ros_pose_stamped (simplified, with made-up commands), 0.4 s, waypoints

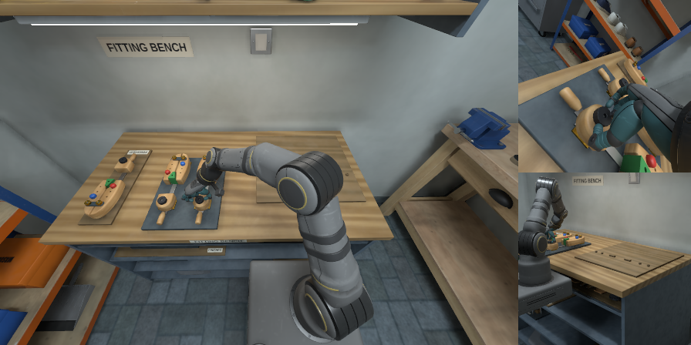R 368 380 55, 1 -1 -100, -14 99 -1, 22, tips 13 15 91, 14 63 91, 5 36 62. Base. Head 0 49. Camera 17 159 624, 65 0 -76, 0 -100 0
pose: {position: {x: 0.3679, y: 0.3799, z: 0.0554}, orientation: {x: -0.071, y: 0.997, z: -0.004, w: 0.005}}
gripper: {position: 0.0219}
thumb: {thumb_x: 0.0132, thumb_y: 0.0154, thumb_z: 0.0906}
index: {index_x: 0.0136, index_y: 0.0633, index_z: 0.0914}
middle: {middle_x: 0.0051, middle_y: 0.0365, middle_z: 0.0624}
base: {forward: 0.0000, left: 0.0000, turn_left: 0.000}
head: {pan: 0.001, tilt: 0.862}

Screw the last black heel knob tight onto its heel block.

pose: {position: {x: 0.3669, y: 0.3802, z: 0.0552}, orientation: {x: -0.494, y: 0.869, z: 0.000, w: 0.002}}
gripper: {position: 0.0221}
thumb: {thumb_x: 0.0132, thumb_y: 0.0153, thumb_z: 0.0906}
index: {index_x: 0.0131, index_y: 0.0633, index_z: 0.0912}
middle: {middle_x: 0.0051, middle_y: 0.0363, middle_z: 0.0617}
base: {forward: 0.0000, left: 0.0001, turn_left: 0.000}
head: {pan: -0.006, tilt: 0.860}
